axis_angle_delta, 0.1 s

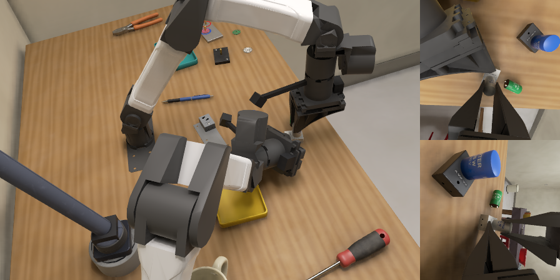R 395 182 25, 77 44 -47, 37 30 88, 0. L 419 184 49, -2 1 -100, 5 100 1, 20. Camera 206 -415 714, 2 68 -73, 97 -18 -14

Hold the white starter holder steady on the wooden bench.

right position: 0.0 0.0 0.0
left position: 0.0 0.1 0.0; rotation: -0.05 -0.01 -1.00 4.7; gripper: 1.7
